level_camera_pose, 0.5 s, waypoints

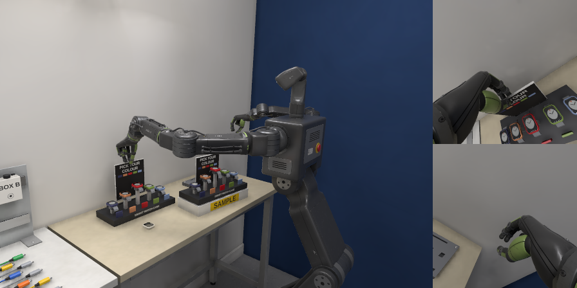R 127 370 1933, -30 93 23, -74 -38 56, 16, tips 15 31 125, 24 62 125, 6 62 125, -10 40 66, -22 39 59. L -387 434 1420, -1 100 1, 77 2 -64, 0, tips 15 -40 125, 24 -55 126, 6 -55 125, -10 -43 56, -22 -42 50. Base. Camera 657, 1 23 97, 100 -3 0
R532592733470593523426462556016t500500500i500500500m500500500r500500500l500500500 L403608605499600501577502436000t500500500i500500500m500500500r500500500l500500500 B500500500

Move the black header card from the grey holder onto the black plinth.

L403612605498600500577502436000t501484494i498508497m500507497l501501500
